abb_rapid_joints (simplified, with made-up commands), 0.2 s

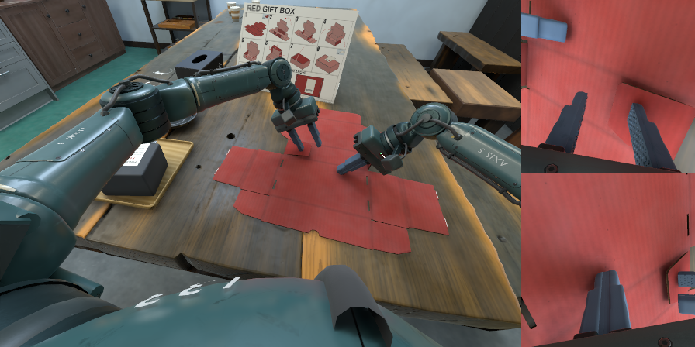R joints 71 30 -75 76 -79 67 -144, 544 -54 16, 0 59 -80, -3 80 59, 0. L joints 82 21 -84 58 108 -70 33, 595 45 35, 1 -52 -85, -1 85 -52, 42. Torso joints 248. Base. Head 18 47. Camera 103 25 416, 65 22 -73, 31 -95 0
T_ROB_R: MoveAbsJ [71.5,30.4,-74.7,76.1,-78.7,67.5,-143.7], v10, fine, tool0;
T_ROB_R: g_MoveTo 0.0;
T_ROB_L: MoveAbsJ [81.7,20.6,-84.0,58.3,107.6,-70.0,33.1], v10, fine, tool0;
T_ROB_L: g_MoveTo 41.7;
Set_torso [247.7];
Set_base [0.0,0.0,0.0];
Set_head [18.3,46.7];

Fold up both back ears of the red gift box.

T_ROB_R: MoveAbsJ [70.2,29.7,-75.4,74.7,-79.4,66.6,-144.7], v80, fine, tool0;
T_ROB_L: MoveAbsJ [81.6,21.0,-83.9,58.9,107.7,-70.1,32.8], v20, fine, tool0;
T_ROB_L: g_MoveTo 47.7;
Set_torso [246.7];
Set_base [0.1,0.1,0.0];
